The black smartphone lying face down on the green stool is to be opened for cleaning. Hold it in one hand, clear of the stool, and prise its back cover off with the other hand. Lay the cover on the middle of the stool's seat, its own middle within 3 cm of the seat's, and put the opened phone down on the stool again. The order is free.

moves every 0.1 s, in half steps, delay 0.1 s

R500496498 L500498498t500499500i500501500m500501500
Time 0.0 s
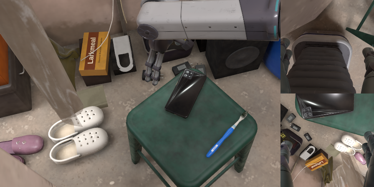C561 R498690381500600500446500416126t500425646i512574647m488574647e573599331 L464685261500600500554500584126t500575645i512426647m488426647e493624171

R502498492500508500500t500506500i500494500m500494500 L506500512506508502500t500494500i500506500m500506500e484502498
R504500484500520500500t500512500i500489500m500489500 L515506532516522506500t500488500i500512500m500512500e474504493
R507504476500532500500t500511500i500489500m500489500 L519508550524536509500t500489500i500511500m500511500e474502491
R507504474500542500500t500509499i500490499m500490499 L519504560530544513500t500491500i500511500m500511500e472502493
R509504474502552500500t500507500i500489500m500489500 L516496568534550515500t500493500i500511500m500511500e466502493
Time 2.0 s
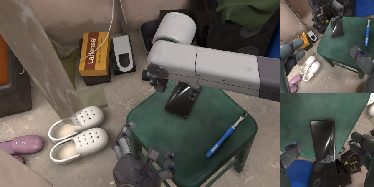C561 R503697361499600500411499546086t500448645i512550647m488550647e579614305 L487666310518556581582537456085t500551646i512450647m488450647e457621171

L500496498500500500500
hold
R500496498
R500494498
hold
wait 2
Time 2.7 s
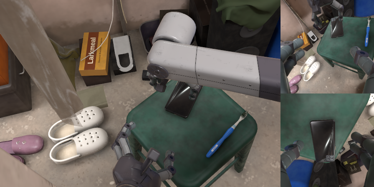C561 R503697360499600500411499546086t500448645i512550647m488550647e579614305 L487666310518557581582537456085t500551646i512450647m488450647e457621171

L502496498
L506492500504504502500
L512484502510510502500
L518476504516516504500e496500498
L524464507524520509500e504502494
L530454507530522511500e502502494
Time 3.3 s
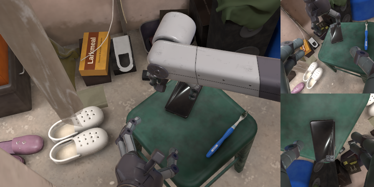C561 R503697360499600500411499546086t500448645i512550647m488550647e579614305 L491661312525548584575546452085t500551646i512450647m488450647e457621170

L530444507538524513500e500500492
L530434505546526515500e500502490
R500496498 L526424503552522519500e500500490
L518418498556516519500e500500490
L512410494560510521500
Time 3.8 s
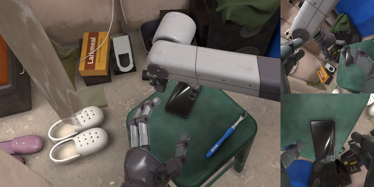C561 R503697360499600500411499546086t500448645i512550647m488550647e579614305 L499639313539509592554578469085t500552646i512450647m488450647e457621167

L504406488563502523500
L496406482563496523500e500500490
L487410476561488523500e494498490
L477416473557480523500e498500490
L473422469554476521500e502502492
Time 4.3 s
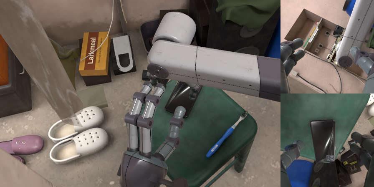C561 R503697360499600500411499546086t500448645i512550647m488550647e579614305 L496616309533469589536591518085t500552646i512449647m488449647e458621163

L469432469548474517500e502500494
L469442469540472513500e502500494
L471452469534474511500e502500494
L475464473526478509500e502502496
L480474480520482506500e502500498
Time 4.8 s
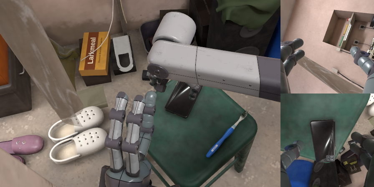C561 R503697360499600500411499546086t500448645i512550647m488550647e579614305 L486600300517441579515581557085t500552646i512449647m488449647e458621161

L488484488512488502500e502500500
L496490494506494500500e502500502
L500494496502498500500
L502498498
hold
hold
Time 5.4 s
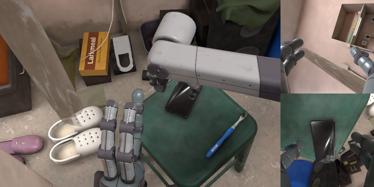C561 R503697360499600500411499546086t500448645i512550647m488550647e579614305 L485599299514438577512579561085t500552646i512449647m488449647e459622161

hold
L500496496
L500494496
hold
L502496496
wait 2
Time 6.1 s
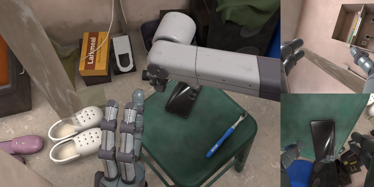C561 R503697360499600500411499546086t500448645i512550647m488550647e579614305 L485598299514438577512579560085t500552646i512449647m488449647e459622160

R502498498 L500500498
R502512496e500514500 L500512498e498514502
R504530496e502530502 L500528498e496534502
R502542496e502542506 L500542498e496548500
R500542500e502542508 L498542498500500500500e494550500
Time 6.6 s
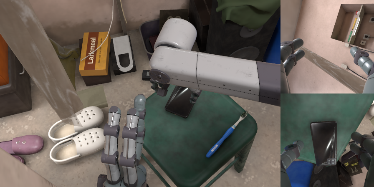C561 R504703360500600500411500546086t500448645i512550647m488550647e579620306 L485605299514439578512579560085t500552646i512449647m488449647e458628161

R500538500e502542508 L500538498e494550500
R498522500e506536510 L502524496e494548500
R496502500e504518510 Le496526500
R498494500 L502496496
hold
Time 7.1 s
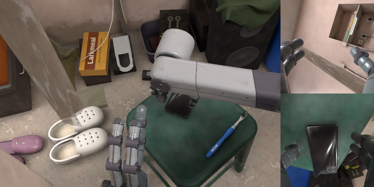C561 R503709361499600500411499546086t500448645i512550647m488550647e581627308 L485611299514439578512579560085t500552646i512449647m488449647e457637160

hold
hold
R510506508
R522512518
R529520525
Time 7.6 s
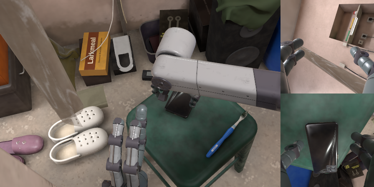C561 R506711363499600500411499546086t500448645i512550647m488550647e581626308 L485611299514439578512579560085t500552646i512449647m488449647e457637160

R527526527
R520530518
R510530508
R506524502
R502514500
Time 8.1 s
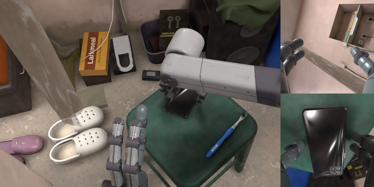C561 R510719367499600500411500546086t500448645i512550647m488550647e579626309 L485611299514439578512579560085t500552646i512449647m488449647e457637160

R500506498
hold
Ri500501500m500501500
hold
Rt500504500i500497500m500497500
R500498496t500506500i500495500m500495500
hold
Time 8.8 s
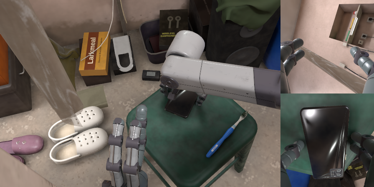C561 R510720367499600500411499546080t500451645i512548646m488548646e579626309 L485611299514439578512579560085t500552646i512449647m488449647e457637160

Ri500495500m500495500
R502498498i500495500m500495500
Rt500502500i500495500m500495500
Rt500499500i500499500m500499500
Rt500503500i500497500m500497500
Rt500506500i500495500m500495500
R498498498500502500500
R488498494500506500500t500508500i500492500m500492500
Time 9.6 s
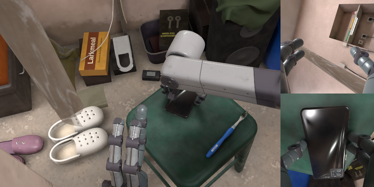C561 R510720367499600500412499547072t500454645i512543646m488543646e579626309 L485611299514439578512579560085t500552646i512449647m488449647e457637160

R476498489500512500500
R466498487500518500500t500509500
R460498487500524500500
R458498485500528500500
R456498485500532500500
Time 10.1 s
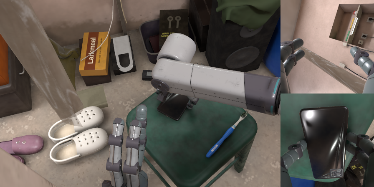C561 R503720365499600500420499560071t500454645i512542646m488542647e572630306 L485611299514439578512579560085t500552646i512449647m488449647e457637160

R458498485500534500500
R460498485500536500500
R462498485502536500500
R462498485502536500500
R462498487500536502500
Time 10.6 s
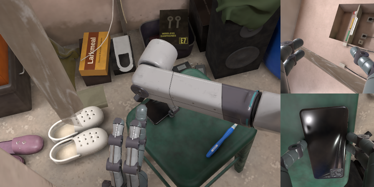C561 R492720361500600501443499582071t500454645i512542646m488542647e562635301 L485611299514439578512579560085t500552646i512449647m488449647e457637160

R462498487500536502500
R464498487500536500500
R464498487500536500500
R462498487500534500500
R460498485502534500500
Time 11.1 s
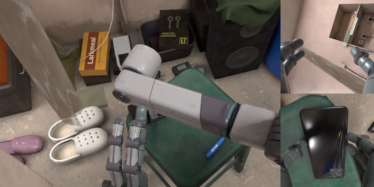C561 R482720358500600500474500597071t500454646i512542647m488542647e551637297 L485611299514439578512579560085t500552646i512449647m488449647e457637160

R458498485502534500500
R458498485500534500500
R460498485500528500500
R464498487500522500500
R470498489500518500500
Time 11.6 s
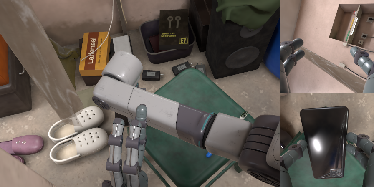C561 R471720354500600500503500600071t500454646i512542647m488542647e540637293 L485611299514439578512579560085t500552646i512449647m488449647e457637160

R478498491502512500500
R488498494502506500500
hold
hold
R500498500
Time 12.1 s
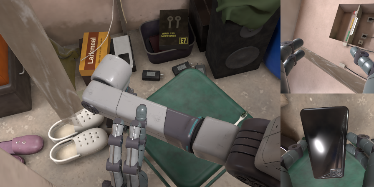C561 R467720353500600501511499599072t500453646i512543647m488543647e537637292 L485611299514439578512579560085t500552646i512449647m488449647e457637160

Rt500506500i500495500m500495500
Rt500502500i500498500m500498500
Rt500499500i500501500m500501500
Rt500499500i500501500m500501500
Rt500498500i500502500m500502500
Rt500498500i500503500m500503500
Rt500497500i500504500m500504500
Ri500504500m500504500
Rt500499500
Rt500501500
Rt500501500
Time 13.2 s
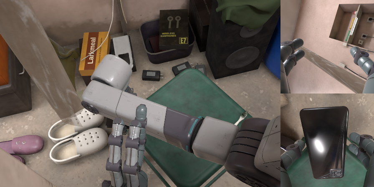C561 R467720353500600501511499599081t500450646i512548647m488548647e537637292 L485611299514439578512579560085t500552646i512449647m488449647e457637160

R502502498
R502508498
R502506498500498502500
hold
R500496500500500500500
R500496500
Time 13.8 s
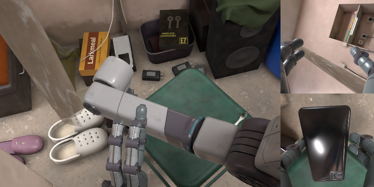C561 R467721353499600501510499600081t500450646i512548647m488548647e537637293 L485611299514439578512579560085t500552646i512449647m488449647e457637160

Rt500503500i500497500m500497500
Rt500508500i500492500m500492500
Rt500511500i500488500m500488500
Rt500501500i500499500m500499500
Rt500508500i500494500m500495500
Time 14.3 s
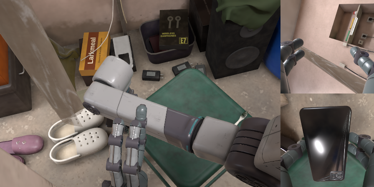C561 R467721353500600501510499599071t500456646i512544647m488543647e537637293 L485611299514439578512579560085t500552646i512449647m488449647e457637160

Rt500518498i500488499m500488499
Rt500522497i500485499m500485499
Rt500524496i500481498m500481498
Rt500524496
Ri500480497m500481497
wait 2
R500486498
R500472498
R502458498
R502448498
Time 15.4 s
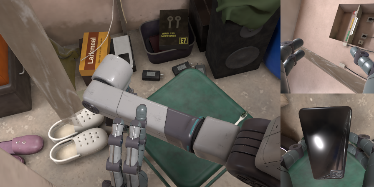C561 R467717353500600501510499599070t500456646i512543647m488543647e538637292 L485611299514439578512579560085t500552646i512449647m488449647e457637160

R504434498496500500500
R506424498490500502500
R512414498486502502500e504498510
R518402496480502502500
R522396497476502503500
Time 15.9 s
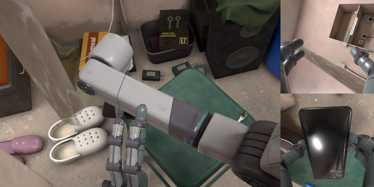C561 R469698352498600493511507599070t500456646i512543647m488543647e540638292 L485611299514439578512579560085t500552646i512449647m488449647e457636160

R522400495474502503500
R520408496476502503500
R516418498478502503500e515490548
R516424498476502503500e574476602
R522412497472502503500e599454632
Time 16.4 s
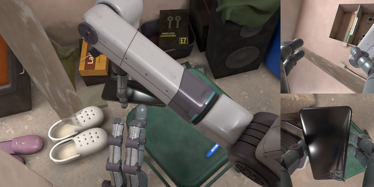C561 R474674351493596472512529595070t500456646i512543647m488543647e546635303 L485611299514439578512579560085t500552646i512449647m488449647e457637160

R524408495470502501500e585442620
R516442494480502502500e543462565 Le484496506
R504478496e509486522 Le472492509
R500488496494500500500e502494512 L498498498e470492511
R510452498486502502500e521472538 L504504504
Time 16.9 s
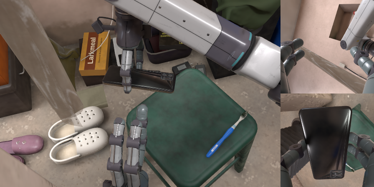C561 R477660350491590457513544589070t500456646i512543647m488543647e558627319 L485611299514439578512579560085t500552646i512449647m488449647e453635161

R522416497474502503500e541450563 L510514512
R526396497468502505500e542440569 L518520520
R526394495468502505500e541436563 L519528524
R522396491470502503500e541432557 L519532528
R520400484474502501500e541426553 L519536530
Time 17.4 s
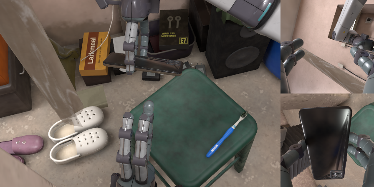C561 R483637349488576436512565575070t500456646i512543647m488543647e571611335 L489617304514438578512579560085t500552646i512449647m488449647e455636169

R515412474478502501500e541432543 L521536530500500502500
R509424464480502502500e537436533 L521534530
R501452454484502502500e530452521 L517530526
R497470452488500502500e522462514 L513524522
R495482458492500502500e516468512 L512520516
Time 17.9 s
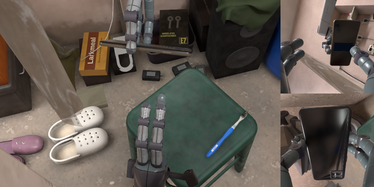C561 R485619338486563424512578562070t500456646i512543647m488543647e580596343 L495628314515438577511579561085t500552646i512449647m488449647e460636180

R495486470496502502500e512470512 L508510510e495494524
R498492482e506480508
R500496492498500500500
L502498498
hold
